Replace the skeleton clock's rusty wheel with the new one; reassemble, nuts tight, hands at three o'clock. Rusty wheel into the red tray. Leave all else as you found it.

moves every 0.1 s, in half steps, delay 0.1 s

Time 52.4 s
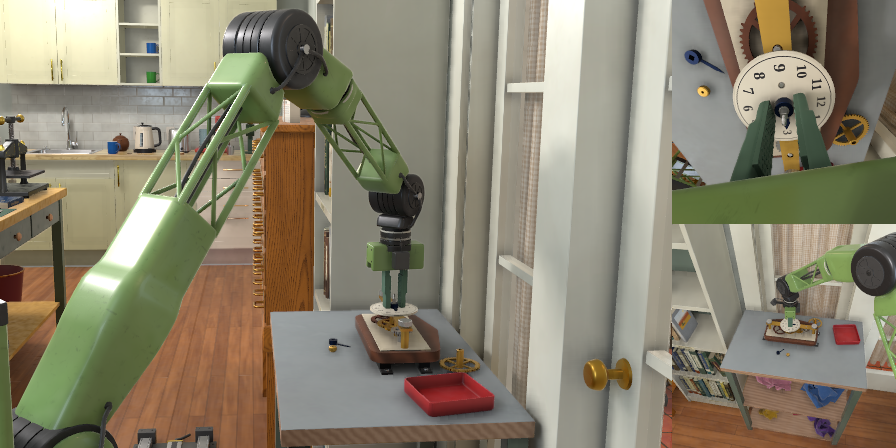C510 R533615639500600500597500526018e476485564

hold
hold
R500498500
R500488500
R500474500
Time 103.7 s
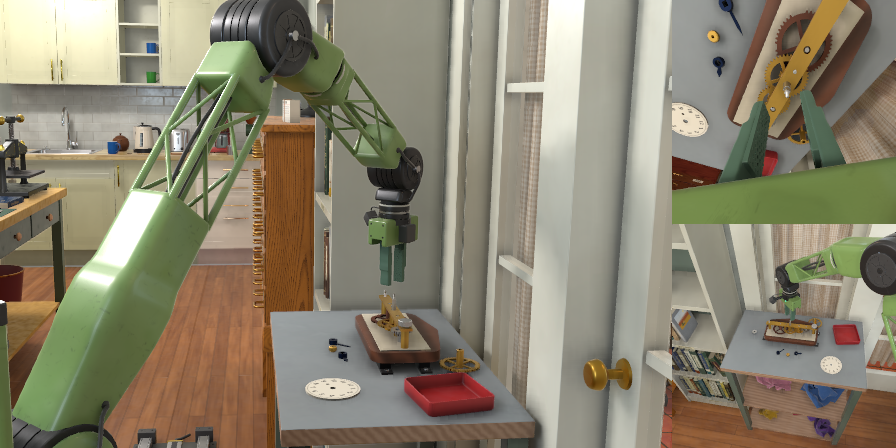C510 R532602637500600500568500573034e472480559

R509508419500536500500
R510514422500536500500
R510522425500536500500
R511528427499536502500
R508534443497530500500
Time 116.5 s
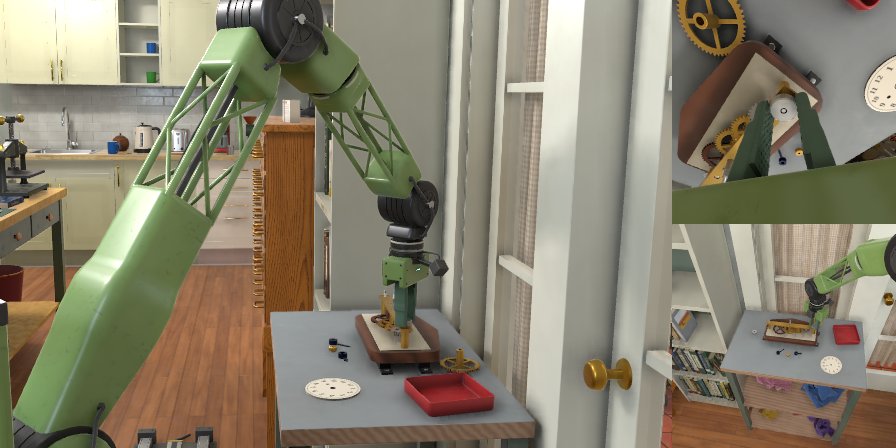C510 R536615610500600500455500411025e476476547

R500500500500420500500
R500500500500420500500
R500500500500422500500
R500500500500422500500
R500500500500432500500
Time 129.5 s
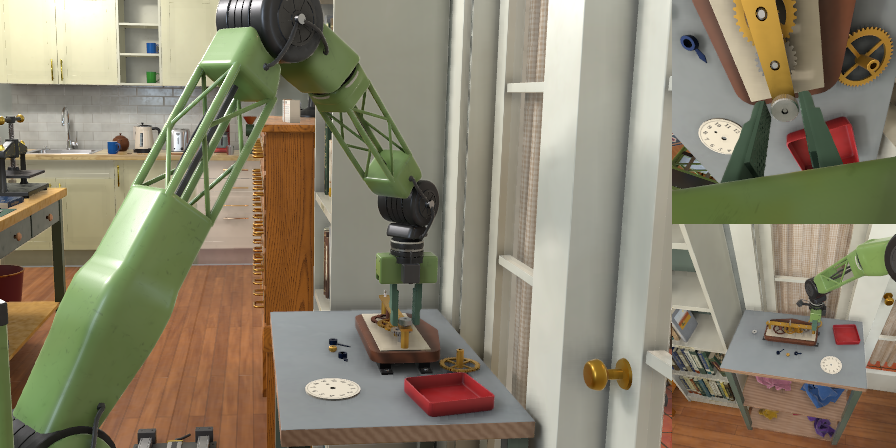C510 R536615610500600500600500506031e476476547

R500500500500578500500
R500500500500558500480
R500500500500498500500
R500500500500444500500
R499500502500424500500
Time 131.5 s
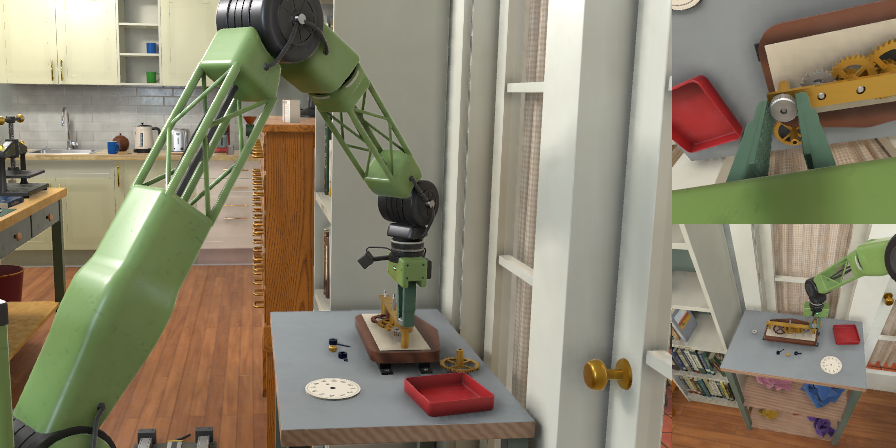C510 R536615610500600500475500597025e476475547

R497498500500422500500
R497498500500422500500
R498498499499420502500
R498498499499420502500
R498498499500420500500
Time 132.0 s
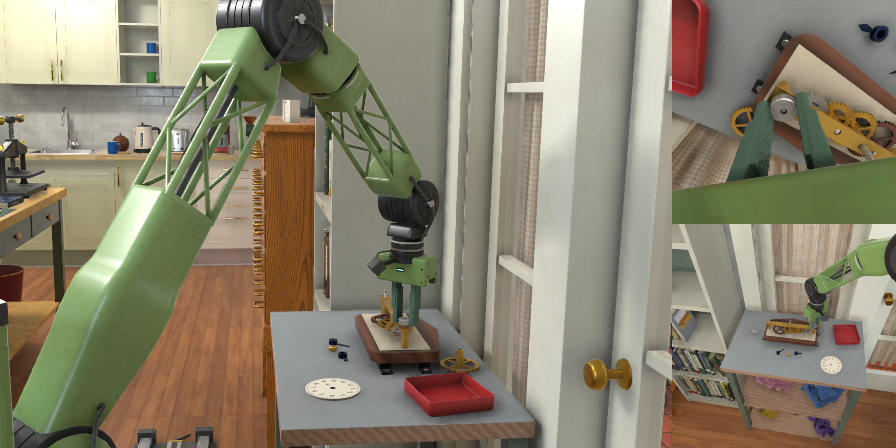C510 R536615610500600500415500553025e476476547

R498498499500420500500
R498498499500422500500
R498498499500422500500
R498498499500422500500
R498498499500422500500
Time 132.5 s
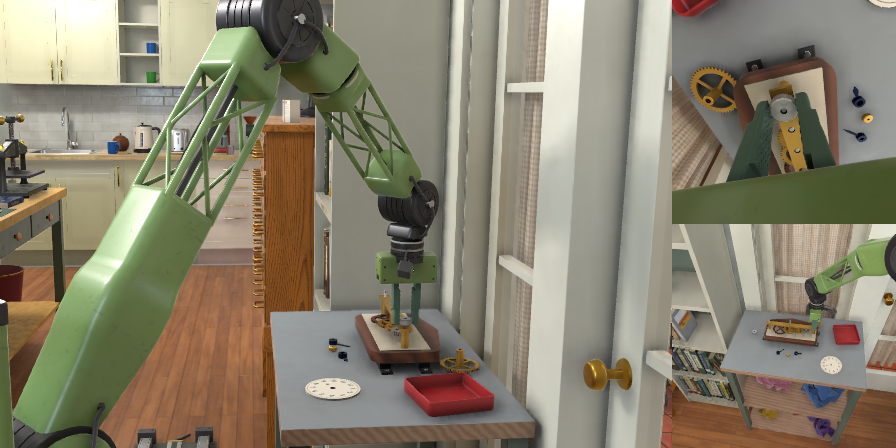C510 R536615610500600500402500480025e476475546

R498498499500420500500
R498498499500420500500
R498498499500422500500
R498498499500422500500
R500496500500422500500
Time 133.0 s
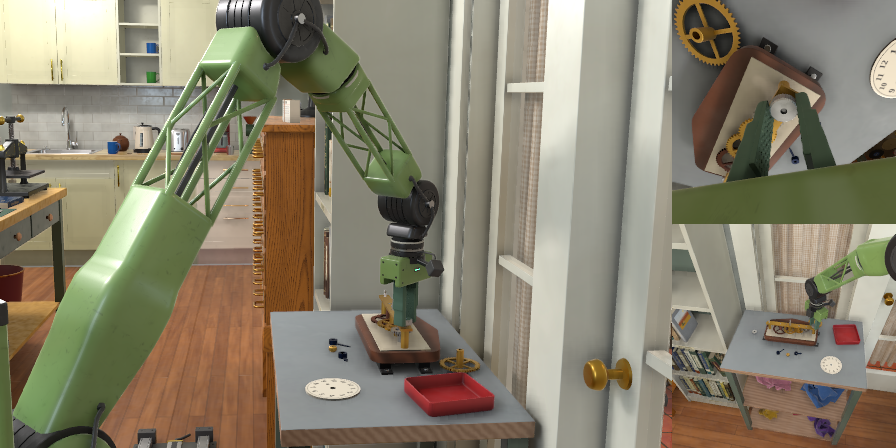C510 R536615610500600500442500418025e476475546

R500496500500422500500
R500494500500422500500
R500492500500420500500
R500492500500420500500
R500498500500422500500
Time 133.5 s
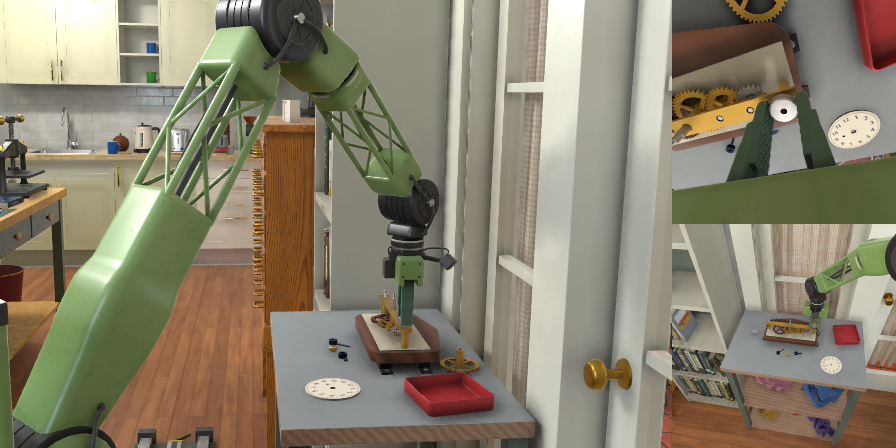C510 R536614610500600500515500401025e475475546

R500498500500432500500
R500498500500462500500
hold
hold
hold
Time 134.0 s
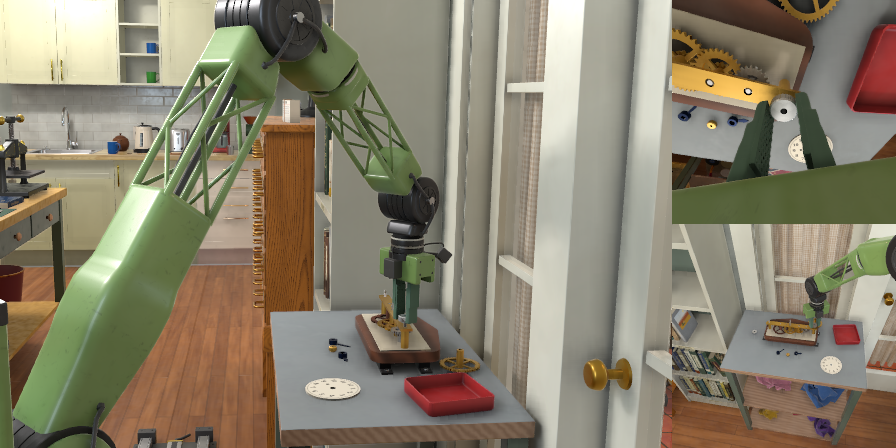C510 R536613610500600500558500418025e475475546

R500488500500516500500
R501478498500530500500
R500474493501536498500
R501478488500538500500
R501482483500536500500
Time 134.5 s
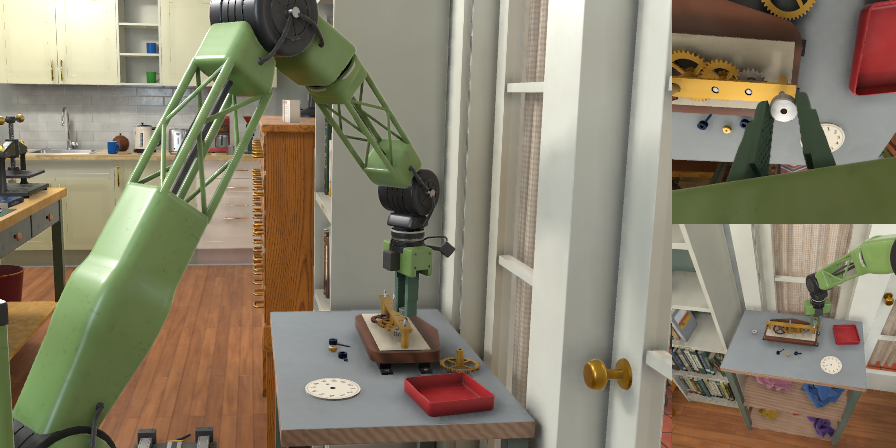C510 R536609609500600500538500408025e474473544

R501488478500536500500
R502494474500536500500
R505500474500536500500
R505506474500536500500
R502510474499536502500
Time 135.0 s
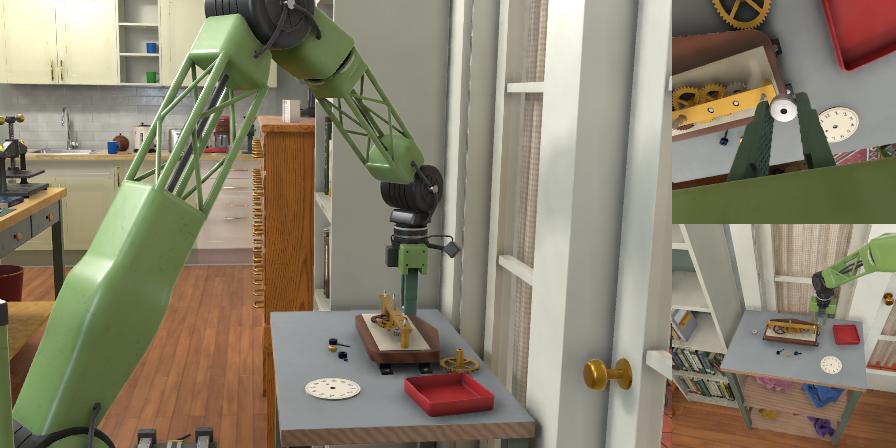C510 R537607602500600500504500400025e473471539

R501514478499536502500
R503516480500536500500
R502518481498536499500
R502520481500536500500
R502522484500536500500
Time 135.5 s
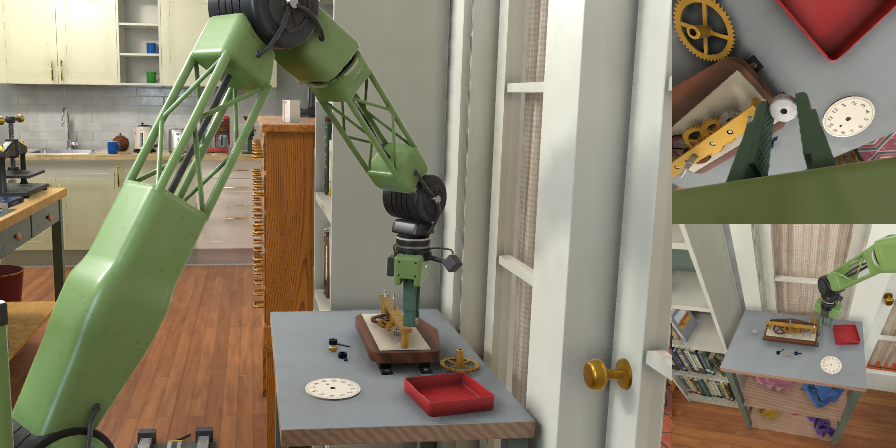C510 R537611597500600500469500405025e474471538

R503522487500536500500
R500524490500536500500
R500524490500536500500
R502524491500536500500
R502526491500536500500
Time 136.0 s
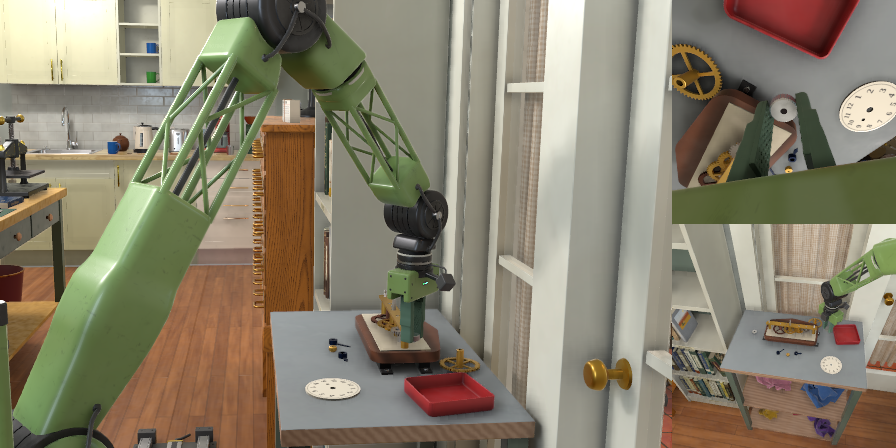C510 R538618593500600500438500421025e477472538

R500526493500536500500
R499526494500536500500
R501528496500536500500
R501526496500536500500
R501526496500536500500
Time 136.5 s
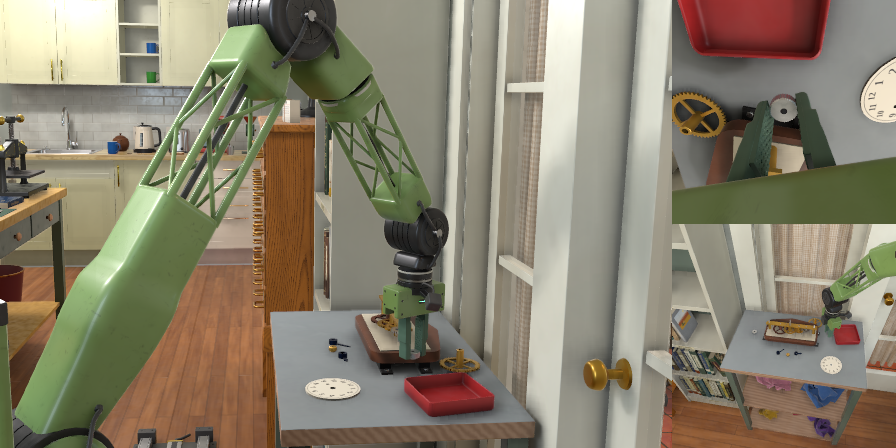C510 R538626591500600500415500447025e481475540

R500526497500536500500
R501526498500536500500
R500526500500536500500
R500524500500536500500
R500522500500536500500
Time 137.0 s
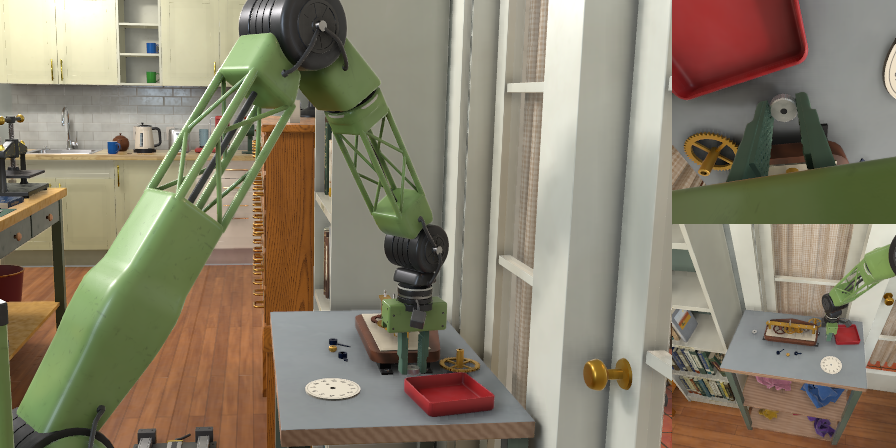C510 R538633591500600500402500480025e484478543

R500520500500536500500
R500516500500534500500
R500508500500520500500
hold
hold
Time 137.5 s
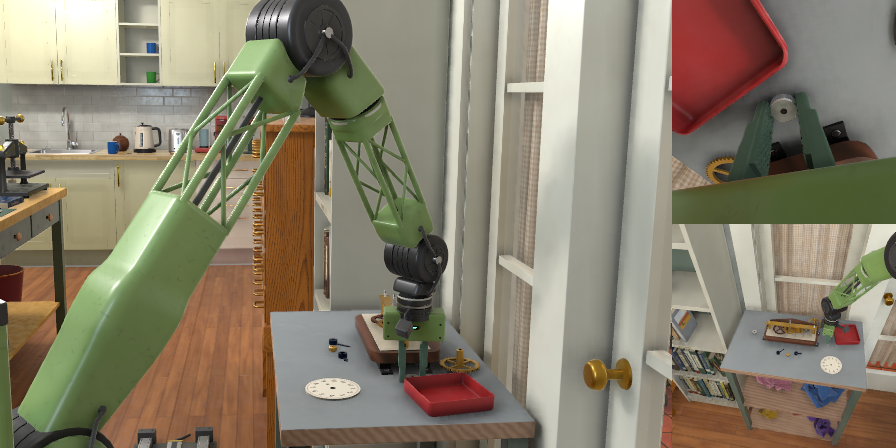C510 R538637591500600500400500507025e487480545

R500500500500500500510
R500500500500500500509
hold
hold
R500498500
R500484500
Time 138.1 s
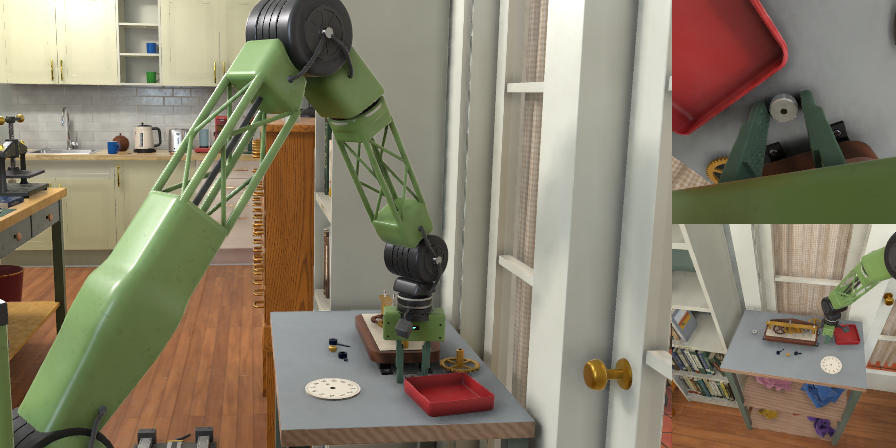C510 R538637591500600500400500507034e487480545

R500466500500500500496
R498444506500496500500
R498428516500494500500
R497414533500492500500
R495412552500492500500
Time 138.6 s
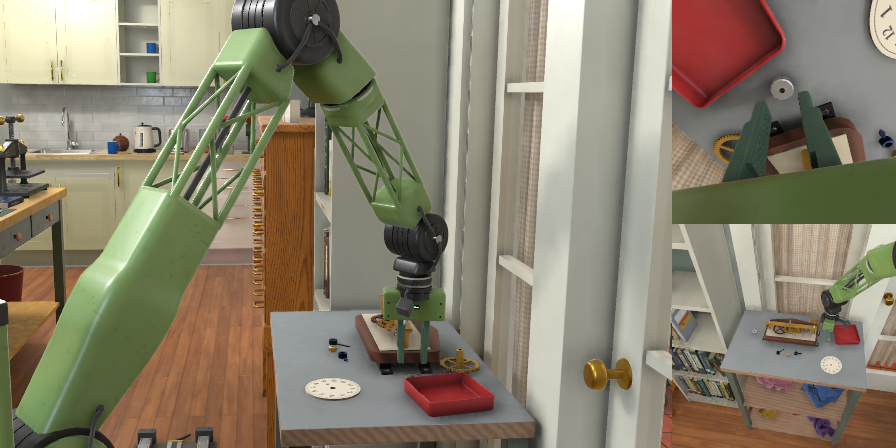C510 R538625593500600500400500504030e481475541

R492422570500492500500
R491434581500492500500
R489448593500494500500
R489460600500494500500
R489478603500492500500
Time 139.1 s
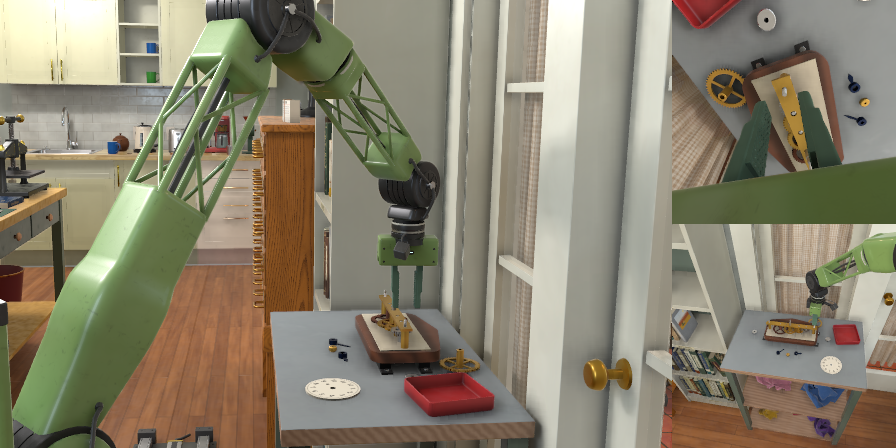C510 R536605612500600500400500497030e472473544

R490496598500492500500
R493516575500492500500
R496534545502494501500
R498540519
R499540504
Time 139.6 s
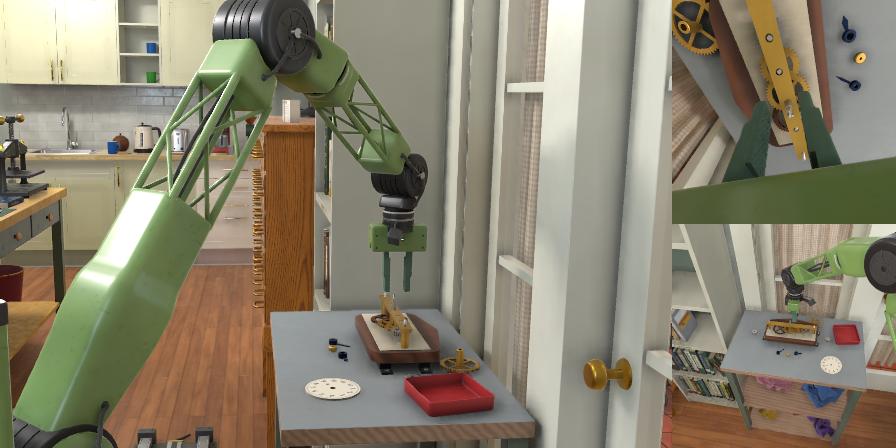C510 R533605634500600499401500490030e473480558

R500540500
R500538500
R500532500
R501522498
R501510498
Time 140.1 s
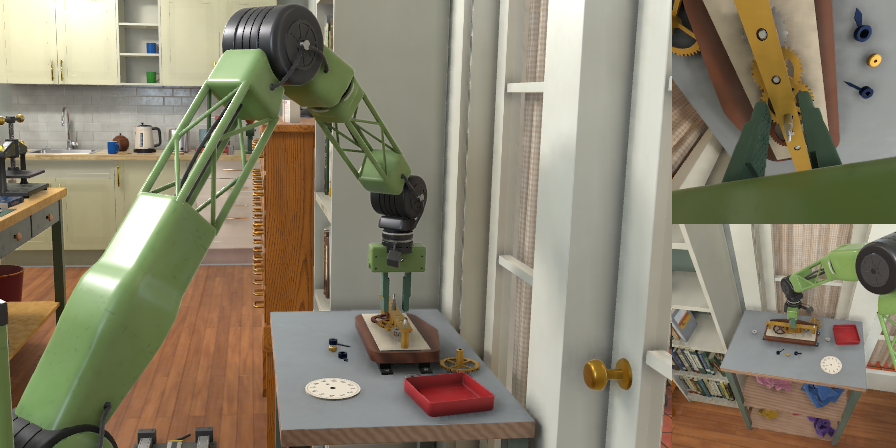C510 R533616635500600500401500490030e476484562

R500502500
hold
hold
R500500500500500500478
hold
hold
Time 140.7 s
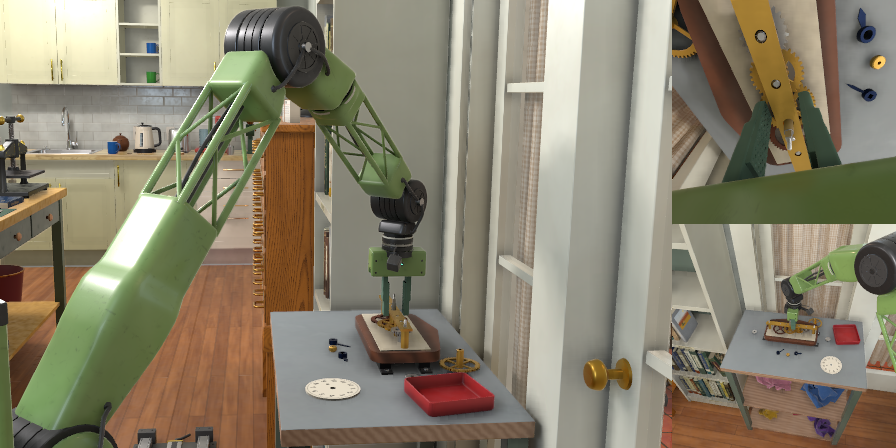C510 R533617635500600500401500490027e477484562

hold
hold
hold
R500498500
R500488500
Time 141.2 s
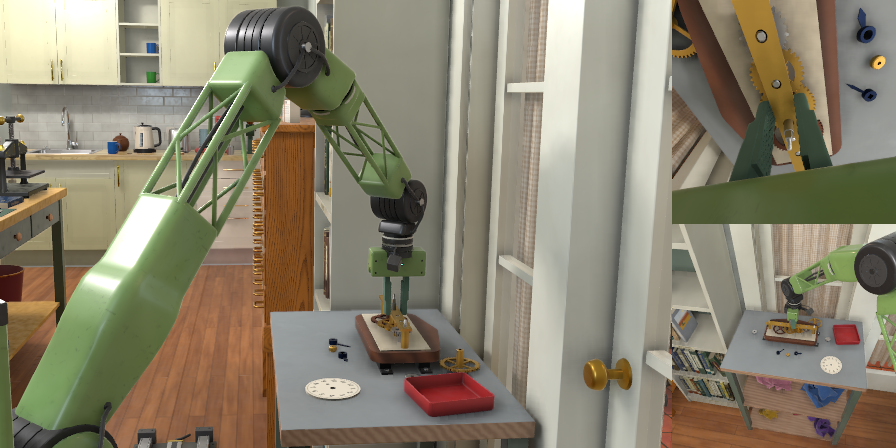C510 R533617635500600500401500490022e477484562

R500478500
R500472500
R500470500
R500470500
R500470500
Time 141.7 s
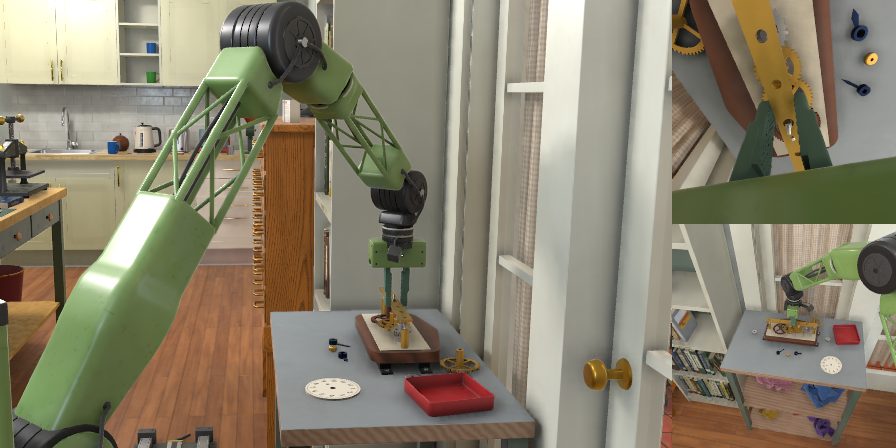C510 R533612635500600500401500490022e475482560

R500476500
R500482500
R500490500
hold
hold
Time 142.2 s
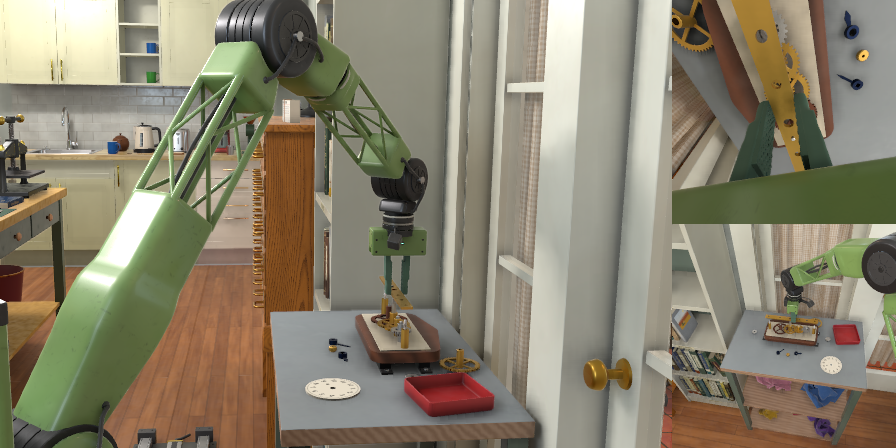C510 R533606635500600500401500490022e473481558

hold
R488486499
R472476496
R442480493
R418498492
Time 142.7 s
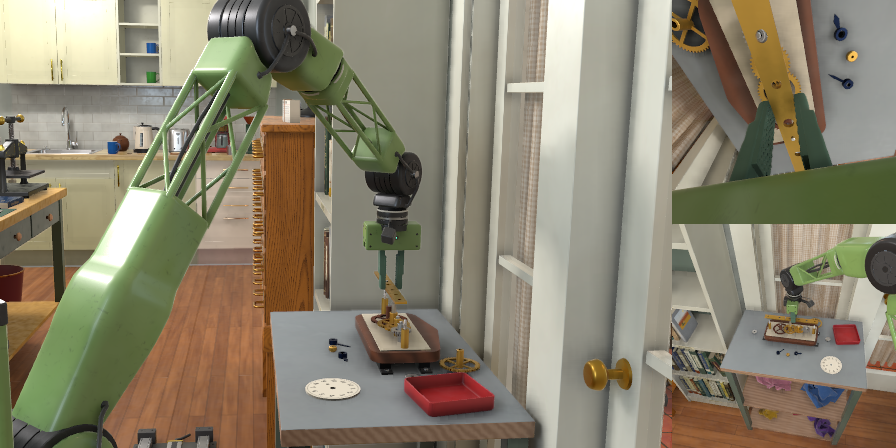C510 R529603634500600500401500490022e471479557

R403514491
R402528490
R406542491
R412550490
R419562491
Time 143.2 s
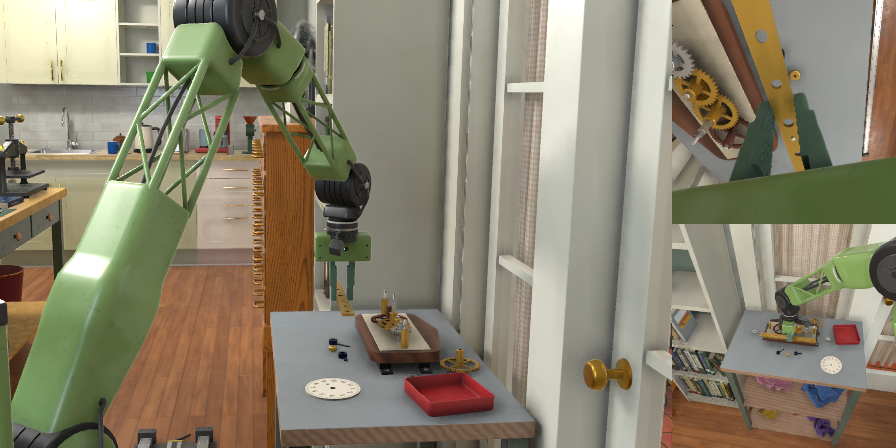C510 R503611632500600500401500490022e458473555

R428570492
R444578494
R460582497
R477566497
R491546498
